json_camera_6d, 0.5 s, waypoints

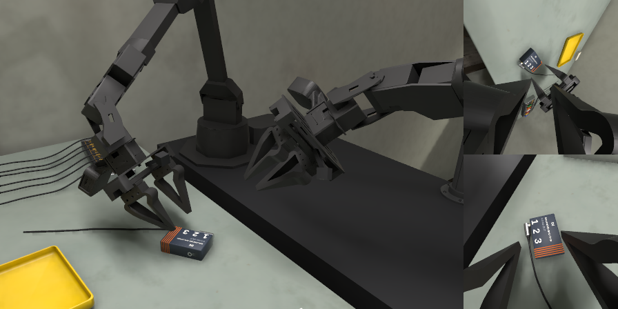R -87 96 666, 56 82 11, -33 34 -88, 56. L 36 33 609, -78 56 29, -60 -53 -59, 28. Camera 1257, 0 -91 -40
{"right": {"position": [-0.087, 0.096, 0.666], "rotation": [0.758, -0.463, -0.458, -0.326, 0.340, -0.882], "gripper": 0.056}, "left": {"position": [0.036, 0.033, 0.609], "rotation": [0.177, 0.636, -0.751, -0.601, -0.534, -0.594], "gripper": 0.028}}

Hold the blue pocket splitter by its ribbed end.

{"right": {"position": [-0.100, 0.115, 0.672], "rotation": [0.747, -0.448, -0.490, -0.347, 0.366, -0.863], "gripper": 0.048}, "left": {"position": [0.036, 0.032, 0.609], "rotation": [0.178, 0.636, -0.751, -0.601, -0.534, -0.595], "gripper": 0.028}}
